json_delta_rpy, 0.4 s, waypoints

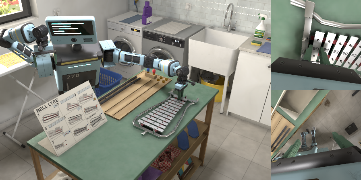R 361 -238 385, 0 0 -100, 0 -100 0, 110. L 547 647 45, 0 0 -100, 54 -84 0, 24. Base. Camera 2046 -290 1145, -80 31 -51, 36 93 0

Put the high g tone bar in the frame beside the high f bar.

{"right": {"position": {"x": 0.2, "y": 0.2, "z": 0.0}}, "left": {"position": {"x": -0.1, "y": 0.0, "z": -7.5}, "rotation": {"roll": 0.1, "pitch": -0.1, "yaw": 0.0}, "grip": 0.00}}
